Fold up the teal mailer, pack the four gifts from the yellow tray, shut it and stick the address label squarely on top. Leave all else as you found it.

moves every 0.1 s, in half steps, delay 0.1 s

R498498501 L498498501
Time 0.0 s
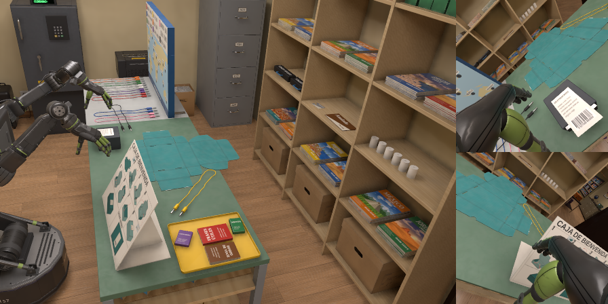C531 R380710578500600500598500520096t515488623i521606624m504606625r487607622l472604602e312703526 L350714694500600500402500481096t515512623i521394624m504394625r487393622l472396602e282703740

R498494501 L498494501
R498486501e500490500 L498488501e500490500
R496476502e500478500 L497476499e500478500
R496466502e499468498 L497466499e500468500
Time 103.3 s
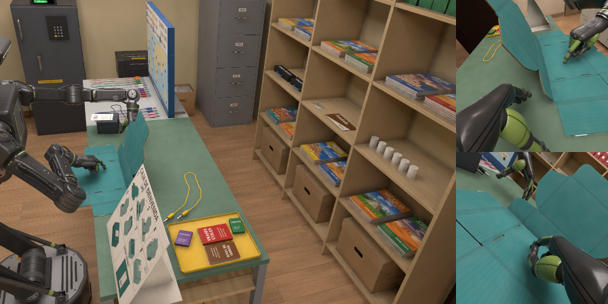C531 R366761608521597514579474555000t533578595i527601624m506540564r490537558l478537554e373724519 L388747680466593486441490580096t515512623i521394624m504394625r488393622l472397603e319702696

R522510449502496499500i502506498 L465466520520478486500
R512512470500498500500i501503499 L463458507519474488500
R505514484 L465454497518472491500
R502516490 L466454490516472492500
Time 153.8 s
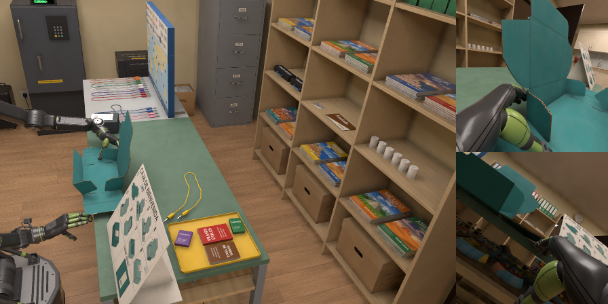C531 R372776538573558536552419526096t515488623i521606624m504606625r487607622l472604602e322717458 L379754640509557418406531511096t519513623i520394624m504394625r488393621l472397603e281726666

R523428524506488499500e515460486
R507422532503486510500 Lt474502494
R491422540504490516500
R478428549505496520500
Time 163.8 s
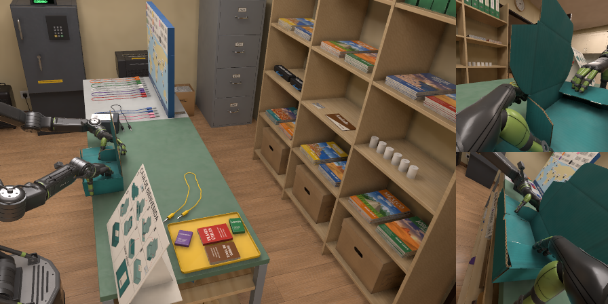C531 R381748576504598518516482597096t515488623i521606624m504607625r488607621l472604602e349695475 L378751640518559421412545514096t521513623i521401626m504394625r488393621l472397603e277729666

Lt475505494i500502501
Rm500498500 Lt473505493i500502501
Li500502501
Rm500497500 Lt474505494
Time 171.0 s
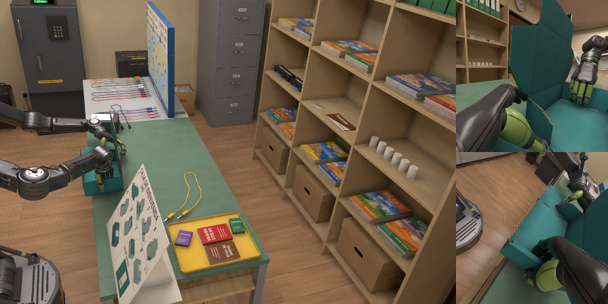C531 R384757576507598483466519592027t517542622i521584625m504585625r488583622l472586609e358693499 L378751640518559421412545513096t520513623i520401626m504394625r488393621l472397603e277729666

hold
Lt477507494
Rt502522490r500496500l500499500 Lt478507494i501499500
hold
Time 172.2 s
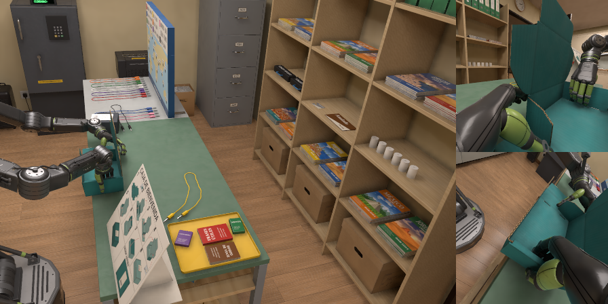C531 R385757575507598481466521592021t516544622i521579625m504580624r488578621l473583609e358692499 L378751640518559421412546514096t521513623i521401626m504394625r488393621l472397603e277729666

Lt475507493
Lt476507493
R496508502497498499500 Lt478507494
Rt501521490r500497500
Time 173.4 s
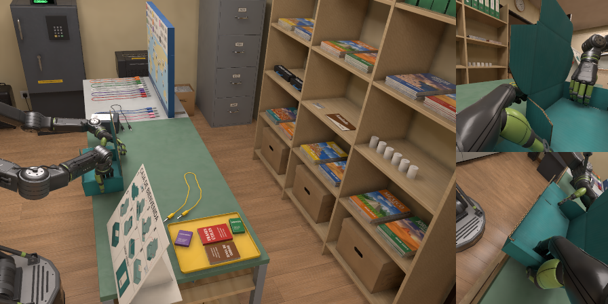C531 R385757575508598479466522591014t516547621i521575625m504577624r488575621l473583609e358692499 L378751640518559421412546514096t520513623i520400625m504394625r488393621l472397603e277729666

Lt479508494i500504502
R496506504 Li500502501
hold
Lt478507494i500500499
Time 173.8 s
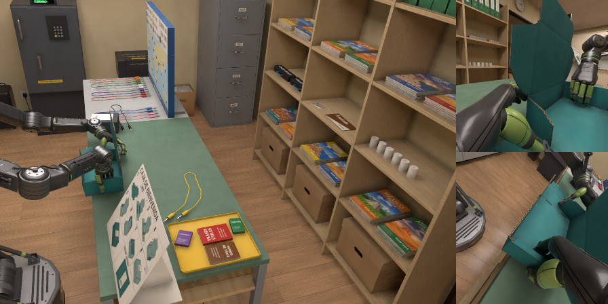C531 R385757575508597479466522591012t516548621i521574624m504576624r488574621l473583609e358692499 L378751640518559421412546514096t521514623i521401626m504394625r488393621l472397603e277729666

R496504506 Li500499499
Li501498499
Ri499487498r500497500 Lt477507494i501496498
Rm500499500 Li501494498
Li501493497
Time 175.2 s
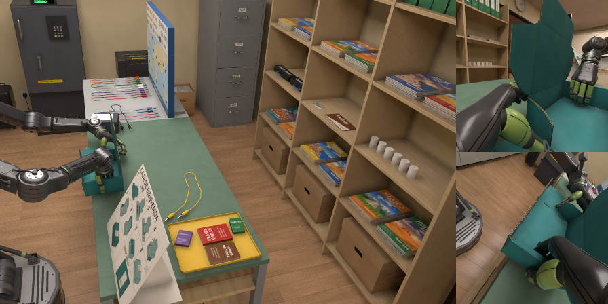C531 R385757576506599485465516592015t516543623i521572624m504574624r487573621l473582610e357694498 L378752640518559421412545514096t521513623i522394624m504394625r488393621l472397603e277729666

R496504504495500498500t500505498l500491500 Li500498499
R496506504492500497500t500506498l500492500
Rt500507497i499504501 Li500501500
Rt500508496
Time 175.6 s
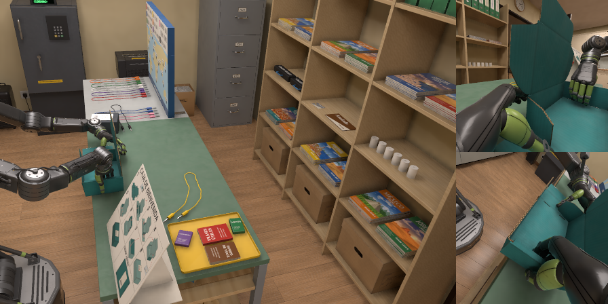C531 R384757576507598482466520592012t516542623i521572624m504567624r488568621l473572610e358693499 L378752640518559421412546514096t521513623i521392623m504394625r488393621l472397603e277729666

Rt500509496 Lt476508493
Rt501510496i500505502
Rt500501499i501503502m500503501r500499501l500498500
Rt500494501i501499501r500496501l500495500 Lt477508493
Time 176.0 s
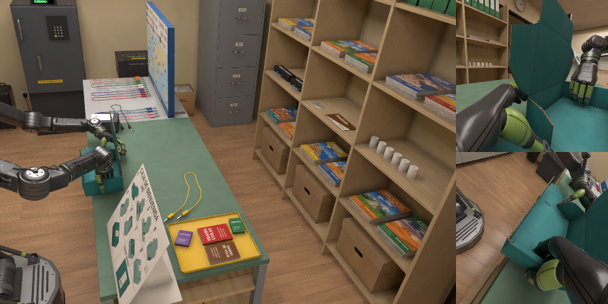C531 R384757576507598481466520592012t515542622i520572624m504567624r488568621l473570610e358693499 L378751640518559421412546514096t521513623i521395624m504394625r488393621l472397603e277729666

R498508501497498499500t500493502i501497501
Rt500494502i500497501m500501501r500494500l500495500 Lt478508494
R498508496495500498500t500495501i500497500r500494500l500494500
R499508494i500495500r500494500l500494500 Li501496498
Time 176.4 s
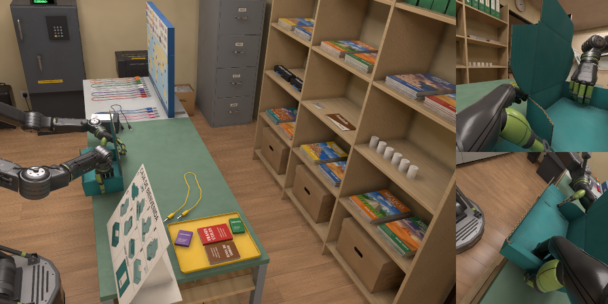C531 R384757577507598481465521592019t515535624i521569625m504570625r487563622l473564610e358693500 L378752641518559421412546514096t521513623i521395625m504394625r488393621l472397603e277729666

R501506493495500498500i500495500r500499499l500494500
R501504493495500498500i500496500l500494500 Li501495498
Ri500495500l500494500 Lt476509493i500495498
Rt501507498i500496499m500498500l500505499 Lt475508493i500495498
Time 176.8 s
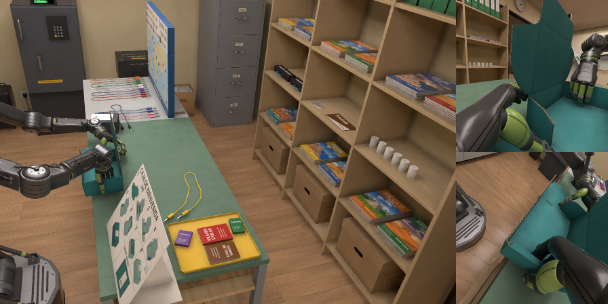C531 R384757577509597478466524591019t515533624i521564625m504570625r487563622l472558610e358692500 L378752641518559421412546514096t522512623i522395624m504394625r488393621l472397603e277729666

Rt502519494i500491497m500495499r500497499 Lt474508493
Rt503528487i499485494m500492497r501496499 Lt472507493
Rt503524488i499484494 Lt473507492
Ri499483494m500495498r501495498l500499500
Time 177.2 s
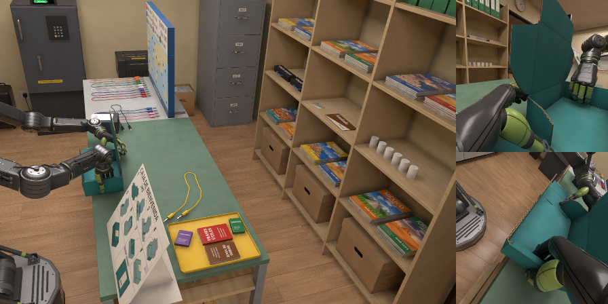C531 R384757576509597478466524591006t516542621i521562625m504564623r488562622l472563609e358692500 L378751640518559421412546514096t521513623i521393624m504394625r488393621l472397603e277729666

Rt503521490l500499500 Lt473507492i500498499
Lt474507492
Ri500482494l500499500 Lt476508493
R500500496t503522490m501496499 Lt478508493i500498499
Lt479508494
Lt479508494
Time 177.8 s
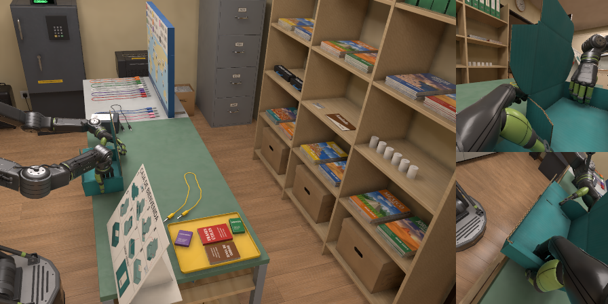C531 R384757576509597478466524591005t516542622i522562625m504563623r488562621l473561609e358692500 L378752640518559421412545513096t521513623i521395624m504394625r488393621l472397603e277729666

Lt480508494i501497499
R500500496 Lt480509494i501498499
Li500499500
hold
Lt478509494
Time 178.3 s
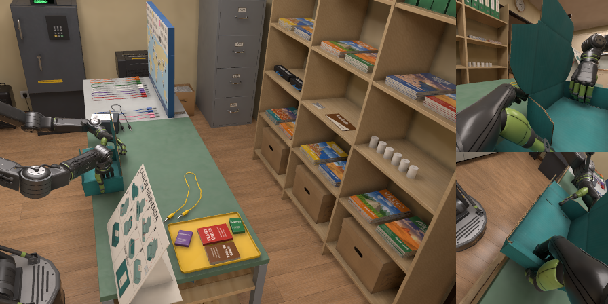C531 R384757576509597478466524591005t516543622i522562625m505563624r488562621l473561609e358692500 L378752641518559421412546514096t523513623i521395625m504394625r488393621l472397603e277729666

hold
R500500496503500501500 Lt476509493
R499500494514500506500
R501498493525500510500t502522489i498480493m500495499l500499500e488518468
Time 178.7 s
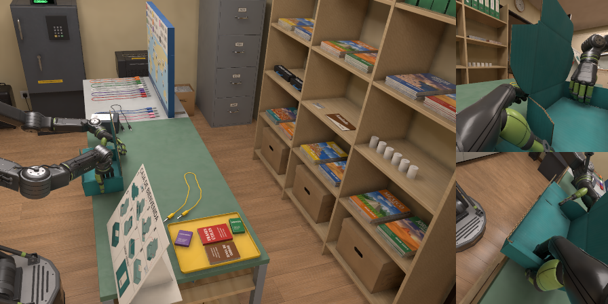C531 R384757576508597479466523591005t516543622i522562625m505563624r488562621l473561609e358692500 L378752641518559421412546514096t522513623i521394624m504394625r488393621l472397603e277729666

R501498493530500512500 Lt475508493
R501498493532500511500
R502498495532500511500t503522489i499480492m500494498
R503496496525500510500
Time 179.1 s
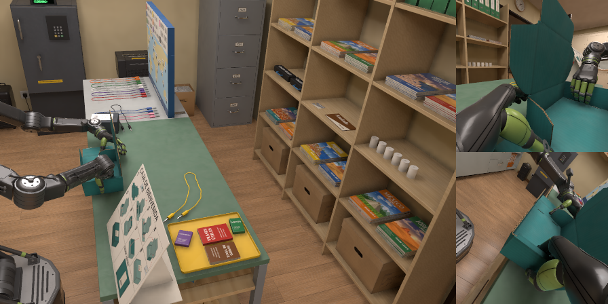C531 R384757576500600499464501593004t516543622i521562626m504563624r488562621l472562609e355697493 L378752640518559421412546514096t521513623i521394624m504394625r488393621l472397603e277729666

R500498500505502502500
R499500503488502495500 Li501500500
R498500505478502491500e513472518
R499502507474502488500
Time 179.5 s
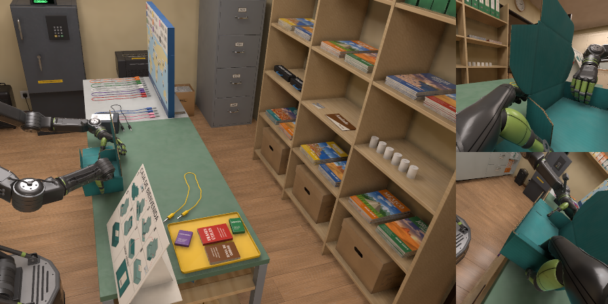C531 R384758575499600502464497593004t516543622i520562626m504563625r488562621l472562609e354699492 L378751640518559421412545514096t521513623i521394624m504394625r488393621l472397603e277729666

R498504505472502489500
R500506504476502492500
R501506502487500496500
R502506499495500498500
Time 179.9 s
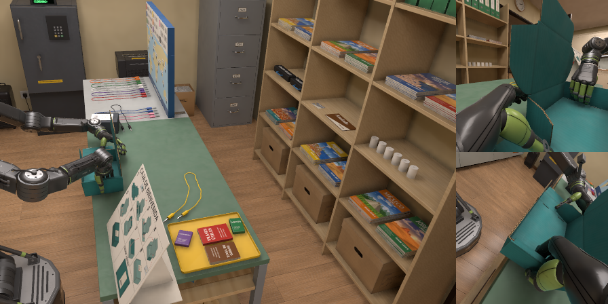C531 R384757576505599486465515593004t516542622i520561626m504562624r488561621l473561609e357694497 L378751640518559421412545514096t521513623i521394624m504394625r488393621l472397603e277729666

hold
Rm500495498r500497499l500499500
R502504499503500501500t502516494i500487496m500497499r500498500
R501498497516500505500t500504499i500497499m500499500r500499500l500501500
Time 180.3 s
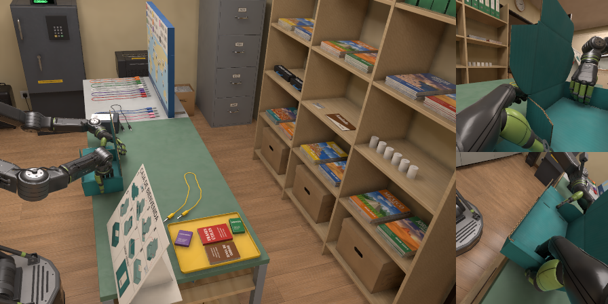C531 R384757576506599484465517592004t516542622i520561625m504562624r488561621l473560609e358693498 L378751640518559421412545514096t521513623i521394624m504394625r488393621l472397603e277729666

R501492497530500512500t500499500i500502500m500502500r500502500l500502500 Lt477508493
R501488497536500513500t500497500i499504500m500504500r500504500l500505500 Li500500499
R500478500533500513500t500491500i500507500m500507500r500507500l500508500
R500460500527500509500t499486501i500508500m500508501r500508500l500509500 Lt478508494i499500500
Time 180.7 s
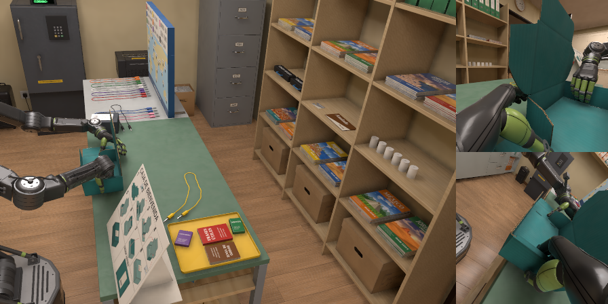C531 R384756576499600502464498593009t516539623i520563626m504564624r488563621l473562609e355698493 L378752640518559421412545514096t521513623i521395624m504394625r488393621l472397603e277729666

R500440496519500506500t499487501i501504500m500503501r500504500e495488476
R505422484r500502500e499468476
R509428478m500499500e502466481 Lt477508493
R505466479
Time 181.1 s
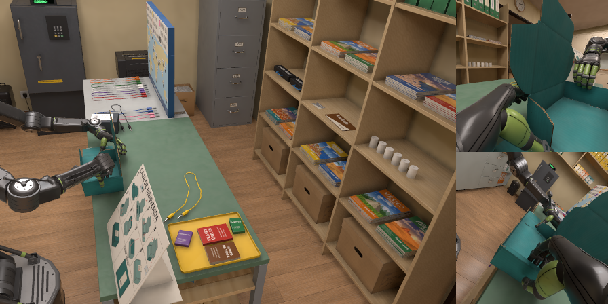C531 R385742574495598516465483592029t515525624i521569626m504569625r488570621l473571609e354696487 L378752640518559421412546514096t522513623i521394624m504394625r488393621l472397603e277728666

R503504487 Lt476507493
R502520495l500501500 Lt475508493i501500500
R500520500 Lt477508493
R500520500
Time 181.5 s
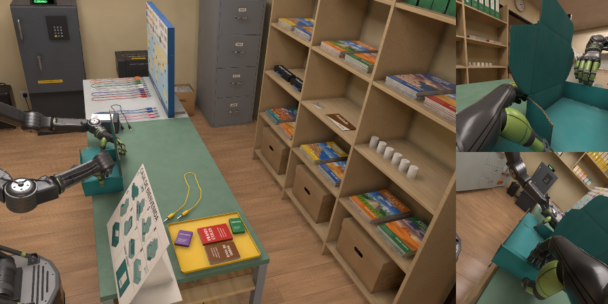C531 R386741572494598517465482592029t515525624i521569625m504569625r488570621l473572609e354694485 L378751640518559421412546514096t521513623i521395624m504394625r488393621l472397603e277729666

R500520500m500501501 Lt478508493
Lt479509494
Lt480509494i500499500
R500522500 Lt481509494
R500526500 Lt478508494
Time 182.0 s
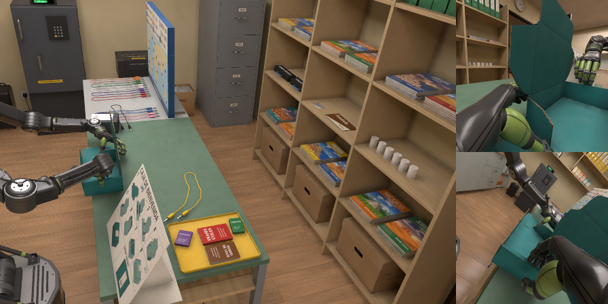C531 R386741572494598518465481592029t515525624i521569625m504568624r488570621l473572609e353695485 L378751640518559421412546514096t521513623i521394624m504394625r488393621l472397603e277729666

R500532500m499502502 Lt477508493i500501500
R500536500m499503502
R502540499 Lt477508493
Ri499501501 Li501500500
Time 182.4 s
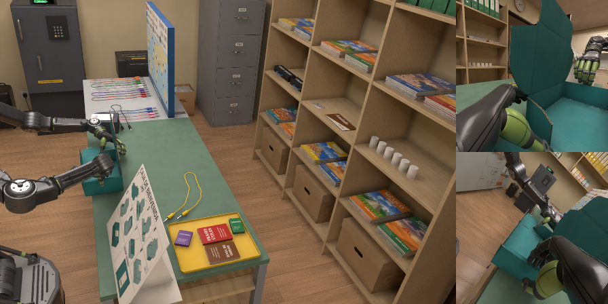C531 R386741572494598519465480591028t515525624i521568625m504568624r488570621l473572609e353695485 L378751640518559421412546514096t520512623i521395624m504394625r488393621l472397603e277729666

R502540499m499504503 Lt479510493i501501500
Ri499502501m500505503 Lt480510493i501502500
Lt481510493i501503501
R502542499m500506503 Li500503501
R501544502 Li500504502
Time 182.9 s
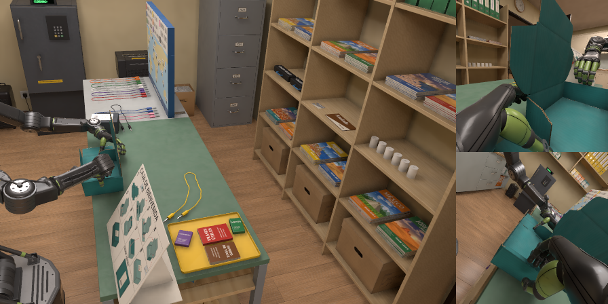C531 R386741572494598520465479591028t515525624i521568625m504567624r488570621l473572609e353696485 L378751640519559421412546514096t520512623i521397624m504394625r488393621l472397603e277729666

R501546502i500503501m500507504 Lt481510494i500505502
R500550504 Lt482510494i500505502
R500552504i500503502 Lt482509494i500505501
R500552504i500504502m500509505
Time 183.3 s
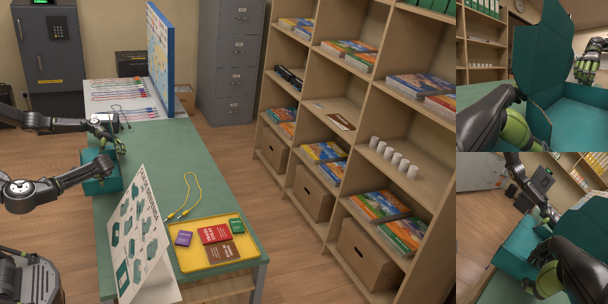C531 R385741572494598521465479591027t515525624i521567624m504566624r488570621l473572609e353696485 L378751640519559422412546514096t519513623i521399626m504394625r488393621l472397603e277729666

Rm500510505 Li500503500
Ri499506502m499511505 Lt480508494
Rm499512505
Ri499507503m499513506
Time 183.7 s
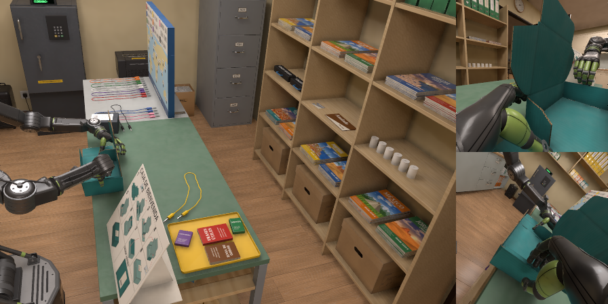C531 R385741573494598521465479591027t515524624i521567624m504566624r488570621l473572609e353696486 L378751640519559422412546514096t519512623i521402626m504394625r488393621l472397603e277729666

R501542502t500489500i499520502m500522505r500511500l500508500
R501522502t500480501i499531501m500539502r500517501l499520499 Li501501500
R496504504491506500500t500482500i499533499m500541500 Lt479509493i501502501
R487490506492516502500t500489500i500518497m499540499r500511500l500511499
R486480498493524499500i501498499m499510498 Li500502501
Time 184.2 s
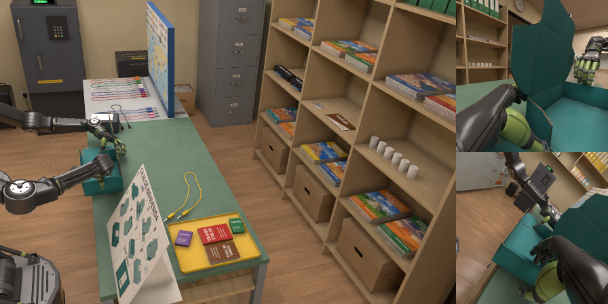C531 R386741571494598519466481592056t515511625i520589627m505576625r488582622l472586609e353695485 L378751640518559422412546514096t520513623i521403626m504394625r488393621l472397603e277729666

R483476488495532498500i501491501m500488500 Li500494499
R480482487497536499500m500483501e481474453 Lt477508494i500491498
R480484487497536499500m500488500 Lt477508494i500491498
R481488489497536499500 Li500495498
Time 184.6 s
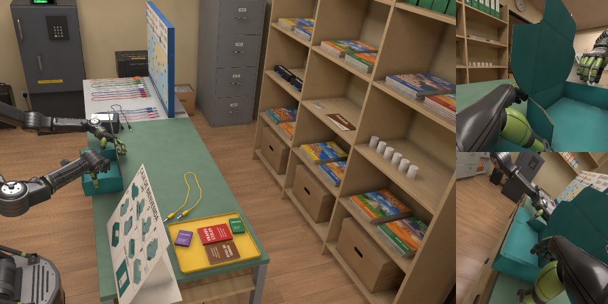C531 R383738570497599515485485598076t515504624i521592625m504598625r488590622l473592608e350691476 L378752640518559421412546514096t522513623i521400626m504394625r488393621l472397603e277729666

R481490494498538501500 Lt476508493i500496499
R482490496498538501500 Lt477508494i500499500
R483492497498536501500
R482496500498536501500 Lt475507493
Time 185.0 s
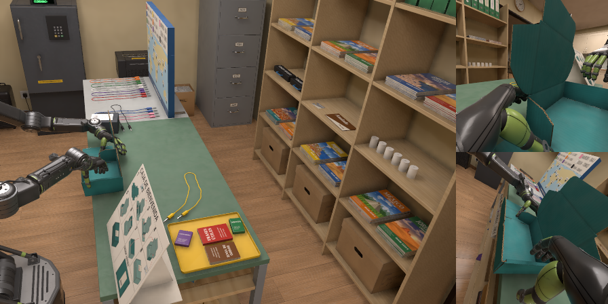C531 R379735568502599513515487598070t515504625i521590626m504590625r488590622l473592608e346687469 L378751640518559421412546514096t521513623i521393624m504394625r488393621l472397603e277728666

R482496504500536500500
R481496507500536500500 Lt474506493
R481498507500538500500 Lt474506493i500501500
R482500509500538500500 Lt474506493
